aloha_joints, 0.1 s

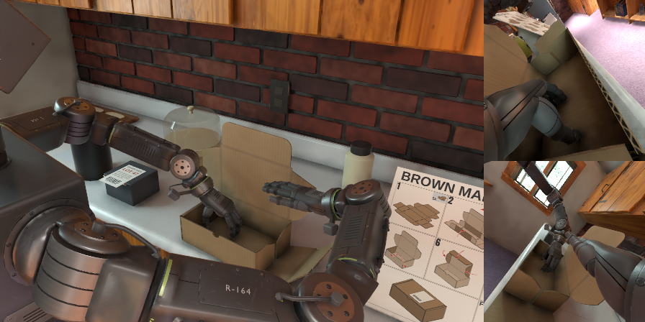R joints 60 45 -56 73 129 -75 -72, 544 -165 1046, -6 47 -88, 4 88 47, 25, tips 47 88 62, 23 121 81, 4 129 86, -15 122 81, -33 104 71. L joints 84 32 -109 87 100 -32 -22, 536 40 914, 1 -1 -100, -35 94 -1, 60, tips 12 -2 104, 18 -75 106, 4 -75 105, -10 -76 102, -23 -77 91. Torso joints 781. Base. Camera -91 -614 1589, 65 60 -46, 68 -74 0
[1.459, 0.553, -1.896, 1.520, 1.740, -0.551, -0.391, 0.74, 0.012, -0.002, 0.104, 0.018, -0.075, 0.106, 0.004, -0.075, 0.105, -0.010, -0.076, 0.102, -0.023, -0.077, 0.091, 1.054, 0.787, -0.974, 1.273, 2.259, -1.308, -1.262, 0.31, 0.047, 0.088, 0.062, 0.023, 0.121, 0.081, 0.004, 0.129, 0.086, -0.015, 0.122, 0.081, -0.033, 0.104, 0.071, 0.781, 0.000, 0.000, 0.000]

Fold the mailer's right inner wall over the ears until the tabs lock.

[1.439, 0.544, -1.899, 1.497, 1.743, -0.548, -0.408, 0.76, 0.013, -0.003, 0.104, 0.018, -0.076, 0.106, 0.004, -0.076, 0.105, -0.010, -0.076, 0.102, -0.023, -0.077, 0.091, 1.058, 0.781, -0.975, 1.261, 2.258, -1.313, -1.263, 0.30, 0.047, 0.088, 0.062, 0.022, 0.120, 0.081, 0.004, 0.129, 0.086, -0.015, 0.121, 0.082, -0.033, 0.104, 0.070, 0.780, 0.000, 0.000, -0.001]
